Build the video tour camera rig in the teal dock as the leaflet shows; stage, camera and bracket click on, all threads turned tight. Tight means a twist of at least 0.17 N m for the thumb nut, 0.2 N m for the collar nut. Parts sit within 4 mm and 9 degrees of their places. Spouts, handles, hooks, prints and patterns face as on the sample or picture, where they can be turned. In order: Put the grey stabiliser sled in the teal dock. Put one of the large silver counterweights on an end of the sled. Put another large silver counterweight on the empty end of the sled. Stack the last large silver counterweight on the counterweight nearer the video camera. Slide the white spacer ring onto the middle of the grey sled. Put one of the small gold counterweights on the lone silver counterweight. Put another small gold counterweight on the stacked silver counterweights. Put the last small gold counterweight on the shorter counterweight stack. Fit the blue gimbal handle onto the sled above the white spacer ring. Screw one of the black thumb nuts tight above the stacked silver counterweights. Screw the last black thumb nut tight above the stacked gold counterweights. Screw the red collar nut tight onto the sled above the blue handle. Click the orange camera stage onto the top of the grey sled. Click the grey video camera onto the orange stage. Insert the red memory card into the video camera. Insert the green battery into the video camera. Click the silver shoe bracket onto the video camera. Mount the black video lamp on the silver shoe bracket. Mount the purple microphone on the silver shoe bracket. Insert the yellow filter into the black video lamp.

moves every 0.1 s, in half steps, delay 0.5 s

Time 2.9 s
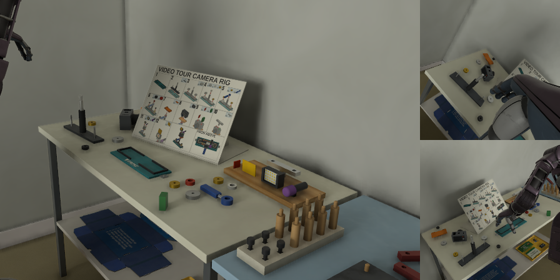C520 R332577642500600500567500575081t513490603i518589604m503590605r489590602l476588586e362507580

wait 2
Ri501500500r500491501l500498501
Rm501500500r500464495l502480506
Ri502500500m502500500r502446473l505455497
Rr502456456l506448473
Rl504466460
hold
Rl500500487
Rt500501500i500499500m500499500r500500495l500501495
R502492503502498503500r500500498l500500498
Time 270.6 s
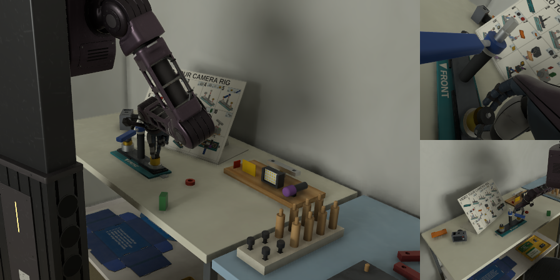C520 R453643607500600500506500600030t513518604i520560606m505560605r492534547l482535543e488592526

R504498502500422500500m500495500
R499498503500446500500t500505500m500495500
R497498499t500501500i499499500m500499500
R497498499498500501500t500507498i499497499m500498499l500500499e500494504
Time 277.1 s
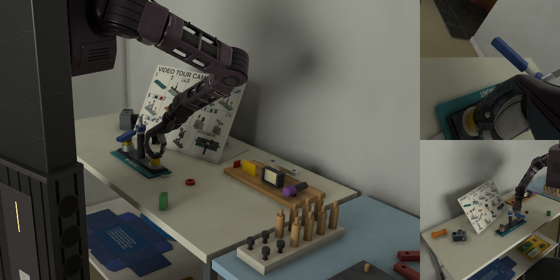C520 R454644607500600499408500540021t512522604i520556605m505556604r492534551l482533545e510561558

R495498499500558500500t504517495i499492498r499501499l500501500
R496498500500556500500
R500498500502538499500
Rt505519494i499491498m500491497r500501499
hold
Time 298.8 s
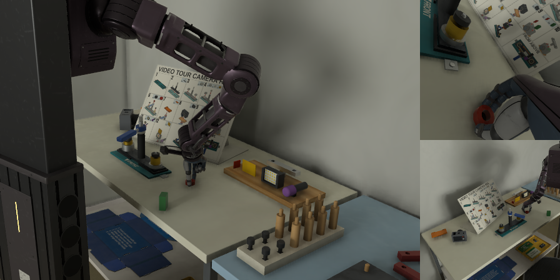C520 R484657585500600500514500599024t513520604i520557606m505557605r492534551l482533546e515562534

R495476503500458500500
R495476503500458500500
R495476503500460500500
R495478503500460500500r499501499
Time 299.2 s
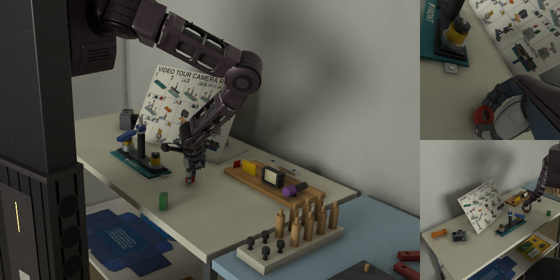C520 R484654585500600500508500600024t513520604i520557606m505557605r492534549l482534544e516559534

R495478503498458501500
R498478504500458500500
R495476503500458500500
R495476503500460500500
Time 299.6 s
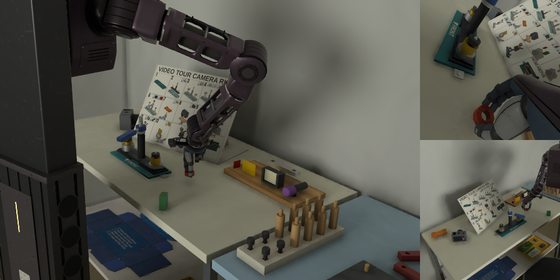C520 R483649586500600501481499598024t513520604i520557606m505557605r492534548l482535543e519553535

R493476504500458500500
R495476503498458501500
R495476503500460500500e502482508
R495476503500460500500e502490496
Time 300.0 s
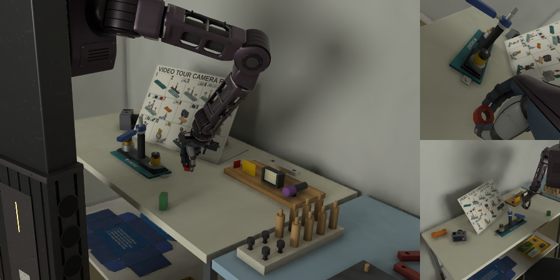C520 R482644586500600501454499589024t513520604i520557606m505557605r491535547l482535543e520546537

R494478501499458498500e502500487
R496478500499458498500e500510484
R497478502500460500500e500512484
R495478503500460500500e499514487
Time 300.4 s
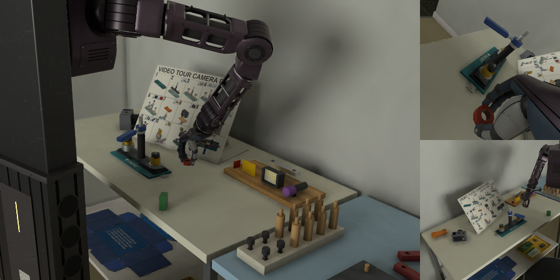C520 R482640586500600501431499572024t513520604i520557606m505557605r491535547l482535543e521541541

R495478503500460500500e499508498
R495480503500460500500e498506508
R495482503498462501500e498502515
R495488503498472501500e499496517
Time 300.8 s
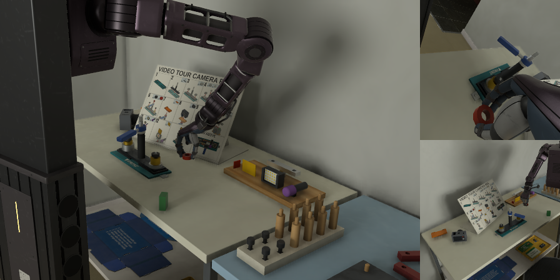C520 R481635587500600501413500550024t513520604i520557606m505557605r491535547l482535543e521541540

R497494502500486500500e499498510
hold
hold
hold
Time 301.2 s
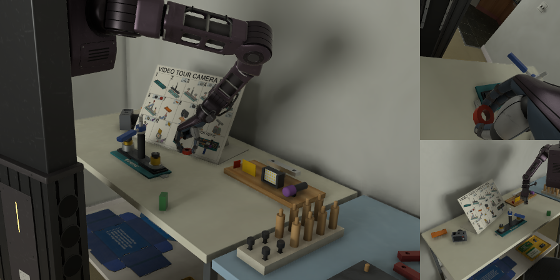C520 R481631587500600501403500525024t513520604i520557606m505557605r491535547l482535543e521542539

hold
R497496499
R497484499e500484500
R497466499e500466500
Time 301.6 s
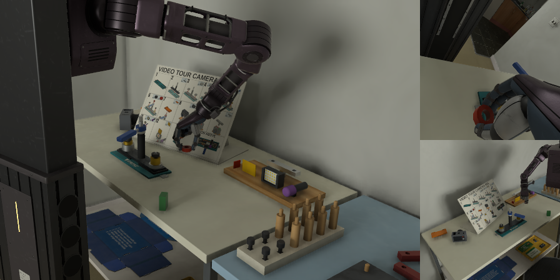C520 R480629588500600500401499512024t513520604i520557606m505557605r491535547l482535543e521542541

R498450501e500452500
R497442499e501448497
R497442499e502446496
R498452501e501456497
R498458501e499460498
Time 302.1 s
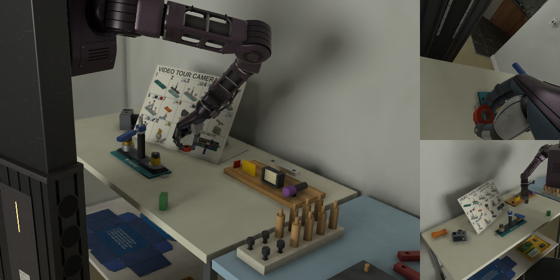C520 R480628588499600500401499512024t513520604i520557606m505557605r491535547l482535543e521541541

R498456501e500456500
R497456499e500456500
R496468500e499464503
R497484499e498480504
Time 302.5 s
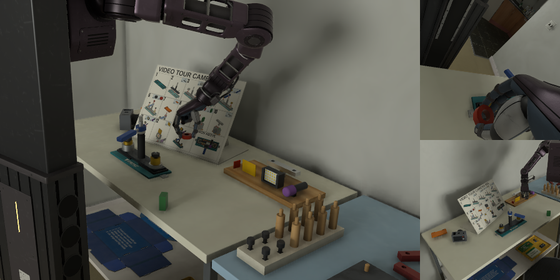C520 R480618588500600501401500512024t513520604i520557606m505557605r491535547l482535543e521531541

hold
R498498501
hold
hold
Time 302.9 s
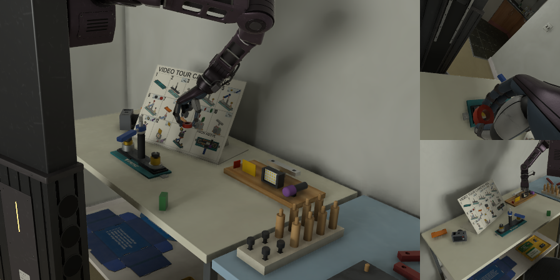C520 R480609588500600501401500512024t513520604i520557606m505557605r491535547l482535543e521522541

hold
B500503499
B501511494
B503522488
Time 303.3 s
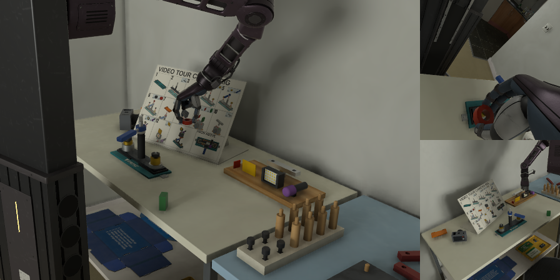C520 R480607588500600501401499512024t513520604i520557606m505557605r491535547l482535543e521520542

B504534482
B505544478
B507553473
B508559469
B509562467
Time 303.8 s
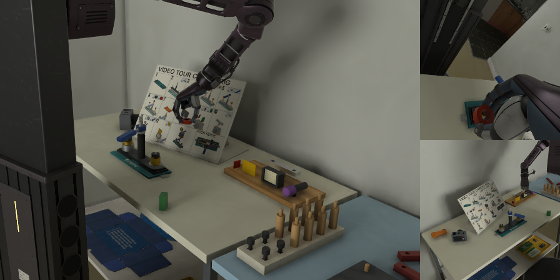C520 R480607588499600501401499513024t513520604i520557606m505557605r491535547l482535543e520520542

Rt500515496i498490497r500501500 B509564466
B509563467
B508563467
B508558469
